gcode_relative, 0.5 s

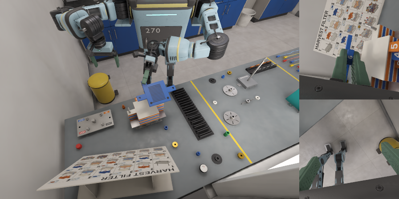R 419 -290 239, 0 0 -100, 0 -100 0, 110. L 533 -80 224, 94 -21 -26, -29 -13 -95, 9. Base. Camera 986 -10 726, -57 -6 -82, -5 100 -4

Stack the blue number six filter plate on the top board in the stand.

T2 G91 G1 X27.2 Y-53.7 Z-36.9 A5.3 B-11.5 C-0.5 S0.0
